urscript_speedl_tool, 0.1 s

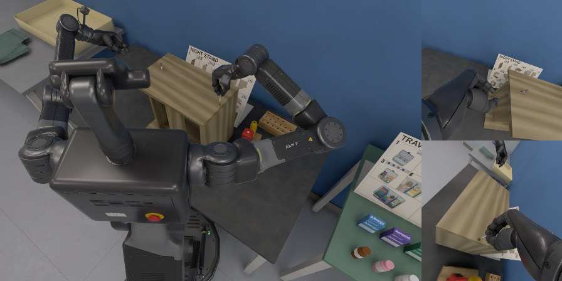R 42 645 662, 0 100 1, -71 -1 70, 0, tips 16 41 124, 24 52 125, 6 53 124, -10 43 57, -21 41 52. L -375 649 915, 72 59 -37, -27 -24 -93, 5, tips 15 -33 125, 16 -62 126, 7 -44 74, -9 -40 66, -22 -39 59. Base. Camera 1050, 0 83 56, 100 0 0

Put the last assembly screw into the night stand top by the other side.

speedl(in_tool([0.003, -0.007, 0.011, 0.00, 0.00, 0.00]), a=5) # right
rq_move(255) # right
set_thumb([0.000, 0.000, 0.000]) # right
set_index([0.000, 0.000, 0.000]) # right
set_middle([0.000, 0.000, 0.000]) # right
set_ring([0.000, 0.000, 0.000]) # right
set_little([0.000, 0.000, 0.000]) # right
speedl(in_tool([0.000, 0.000, 0.000, 0.00, 0.00, 0.00]), a=5) # left
rq_move(241) # left
set_thumb([0.000, 0.000, 0.000]) # left
set_index([0.000, 0.000, 0.000]) # left
set_middle([0.000, 0.000, 0.000]) # left
set_ring([0.000, 0.000, 0.000]) # left
set_little([0.000, 0.000, 0.000]) # left
set_base([0.000, 0.000, 0.00])
